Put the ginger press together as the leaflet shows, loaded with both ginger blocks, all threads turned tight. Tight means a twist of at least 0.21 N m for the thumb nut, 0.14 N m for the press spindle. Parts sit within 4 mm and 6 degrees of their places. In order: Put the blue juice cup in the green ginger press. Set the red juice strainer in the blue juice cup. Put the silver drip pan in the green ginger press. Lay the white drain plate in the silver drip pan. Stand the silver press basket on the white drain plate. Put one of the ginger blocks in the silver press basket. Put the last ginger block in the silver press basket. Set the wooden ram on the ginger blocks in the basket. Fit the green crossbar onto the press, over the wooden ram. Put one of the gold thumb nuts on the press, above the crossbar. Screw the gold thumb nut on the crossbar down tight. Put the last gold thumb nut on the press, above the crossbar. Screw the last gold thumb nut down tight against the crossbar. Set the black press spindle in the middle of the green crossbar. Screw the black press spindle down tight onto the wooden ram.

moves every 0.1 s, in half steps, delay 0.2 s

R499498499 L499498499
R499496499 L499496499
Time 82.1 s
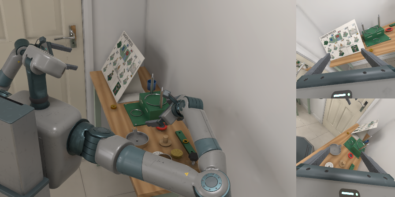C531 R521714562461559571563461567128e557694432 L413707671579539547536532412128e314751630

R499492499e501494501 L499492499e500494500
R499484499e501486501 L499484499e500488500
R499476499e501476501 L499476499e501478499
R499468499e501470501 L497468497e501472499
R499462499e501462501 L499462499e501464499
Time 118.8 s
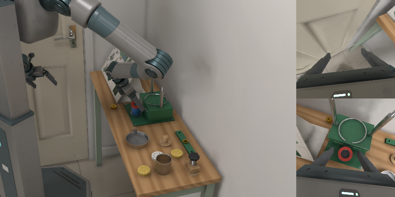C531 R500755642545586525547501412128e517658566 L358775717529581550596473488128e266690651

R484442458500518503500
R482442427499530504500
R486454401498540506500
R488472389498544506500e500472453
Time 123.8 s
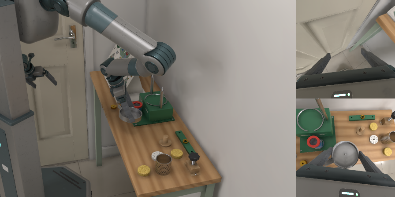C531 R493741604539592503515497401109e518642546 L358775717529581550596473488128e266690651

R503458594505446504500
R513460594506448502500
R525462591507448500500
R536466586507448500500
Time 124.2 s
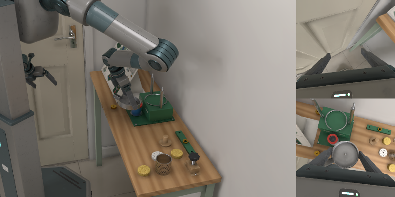C531 R492734620532593517546500411109e521639549 L358775717529581550596473488128e266690651

R548468580508446499500
R559472576508446496500
R571476569510448493500
R579480565512448491500
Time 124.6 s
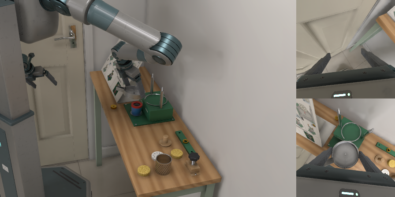C531 R499729635525592530572503430109e523631549 L358775717529581550596473488128e266690651

R590488557513448490500
R595500550513450490500
R584528537512458491500
R564556525509468492500
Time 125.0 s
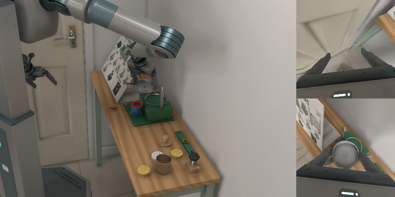C531 R513726647517589542590503457109e524625547 L358775717529581550596473488128e266690651

R533572512505480494500
R512572501
R498550499
R495526496
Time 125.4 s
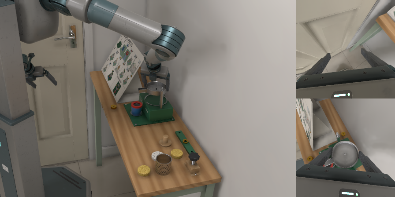C531 R524736651513586549597501474109e524629550 L359775717529581550596473488128e266690651

hold
hold
hold
hold
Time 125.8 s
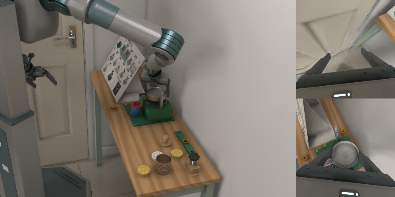C531 R524741651513586549597500474109e524631551 L358775717529581550596473488128e266689651

hold
hold
R496496499
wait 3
R497508500
R496518502
R496522502
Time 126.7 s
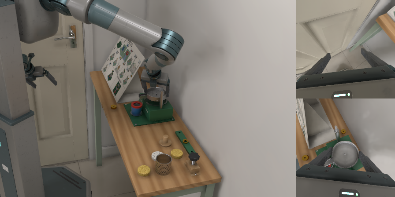C531 R524741651513586549597500474109e524631552 L358775717529581550596473488128e266689651

R499518502
R500514500
R497514500
R496512499
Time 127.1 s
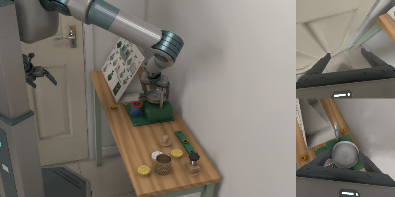C531 R524745651513586549597500474109e524634553 L358775717529581550596473488128e266690651

R496510499
R498506499
R497504500
hold
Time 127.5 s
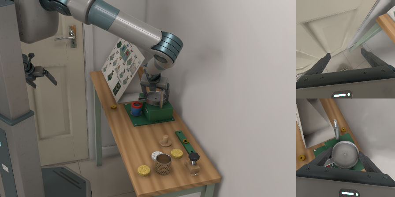C531 R524747651513586548597500475109e524635554 L358775717529581550596473488128e266689651

hold
R498502503504500501510
R496502502504500501509
R496500502
R496496499502500501500
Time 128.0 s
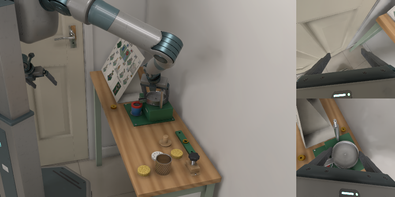C531 R524747651513586549597499474118e524635554 L358775717529581550596473488128e266690651

R495480494
R497458483
R508444452
R519446420
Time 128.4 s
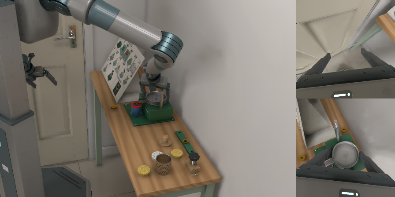C531 R523745651513586549597500475118e524633552 L359775717529581550596473488128e266690651

R528464391
R529482380
R524498376498510503500
R519506383492522507500
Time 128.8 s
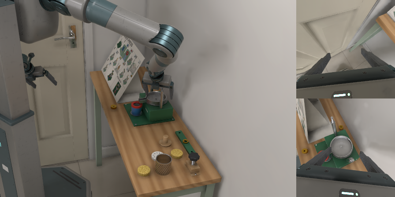C531 R528738634513586550597500474118e521621540 L358775717529581551596473488128e266689651

R514510393490540510500
R508512404487550510500
R505512412487558510500
R503512415486560509500
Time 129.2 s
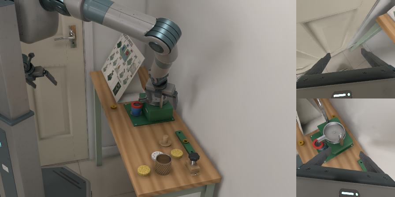C531 R531739615517589542590503456118e518614532 L358775717529581550596473488128e266690651

R499514417487562508500
R495514422488562506500
R494514424489562504500
R495512426490562503500
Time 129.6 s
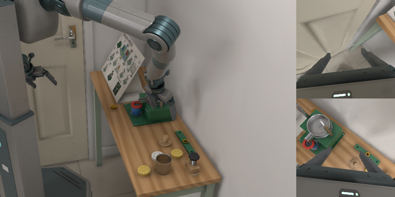C531 R532742601526593527568503427118e517613530 L358775717529581550596473488128e266690651

R492512427491562498500
R489514427492564497500
R486514428494564495500
R486516428495562494500
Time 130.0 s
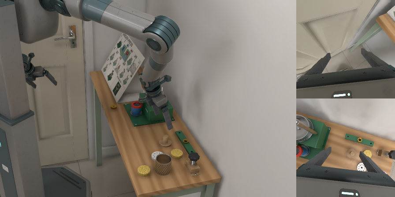C531 R531745588533594512536499407118e517613530 L358775717529581550596473488128e266690651

R485516429496562489500
R482518427495562486500
R479520427496562485500
R477522426497560483500
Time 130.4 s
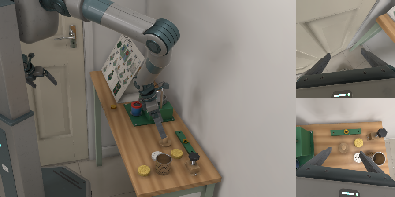C531 R528748575539592496498496400118e517617531 L358775717529581550596473488128e266690651

R477528426499560482500e505542521
R477534426500558480500
R487544443499548482500
R495550456499536484500
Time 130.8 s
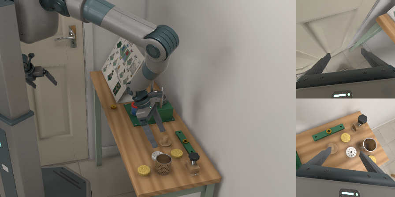C531 R525753562544588480463497407118e517624534 L358775717529581551596473488128e266690651

R501540476499522492500
R501522488
hold
hold
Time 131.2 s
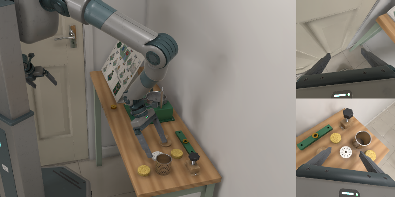C531 R525760557545585472447500415118e517631537 L358775717529581550596473488128e266690651

R498498499
hold
R498498499
R498500499501500498462
R502514494500500497500
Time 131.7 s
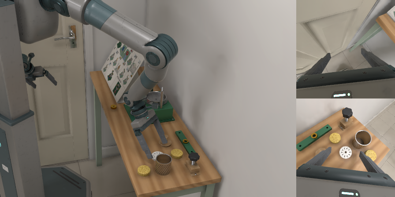C531 R525761556545585472447500415118e517631537 L358775717529581550596473488128e266690651

R508528489
R511538488
R510536493
R505522496
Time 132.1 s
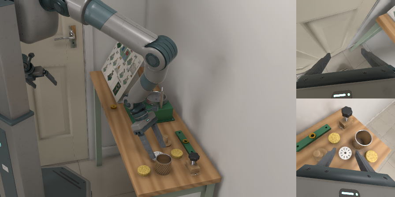C531 R526765555546584472447500415080e517634538 L358775717529581550596473488128e266690651

hold
R498500499
hold
hold
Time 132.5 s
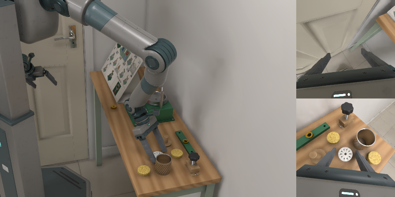C531 R527768554546584472447500415080e517636539 L358775717529581550596473488128e266690651

R497498500500500500474
hold
hold
hold
R497486500
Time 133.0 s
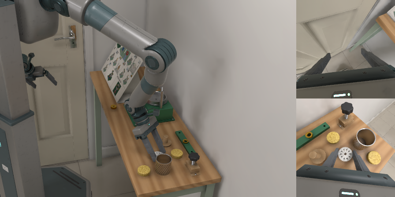C531 R527768554546584472447500415058e517636539 L358775717529581551596473488128e266690651

R495466504500498500495
R481446516500492500500
R454434538500484503500
R431432563501474506500
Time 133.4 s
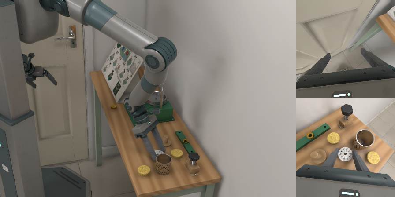C531 R525762556546584473449500414058e517633538 L358775717529581551596473488128e266690651

R418436584501468506500
R420444598502464504500
R425448609502464504500
R434450616502462504500
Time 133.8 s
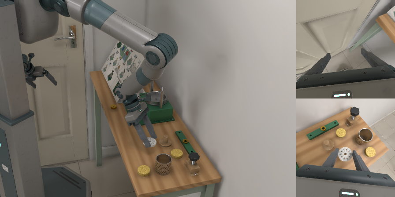C531 R514753568547586481464499407058e517631537 L358775717529581551596473488128e266690651

R443452622502460504500e508534540
R455456626502458501500e512536548
R467456632502458501500
R482458636501458498500
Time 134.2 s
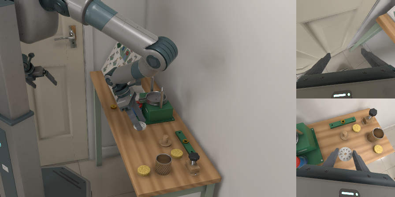C531 R504744588548587493487500401058e518637543 L358775717529581551596473488128e266690651

R496460636501460498500
R510464634502460497500
R525466635502460497500
R540472631502460497500
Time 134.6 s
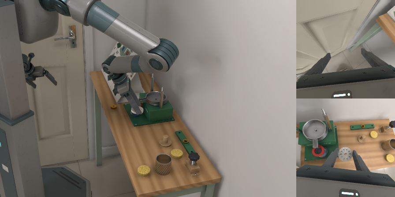C531 R502738612549587506512500401058e521642553 L358775717529581550596473488128e266690651

R551476630502462497500
R561484620502464494500e521482543
R566494609502468494500
R560510587502474494500
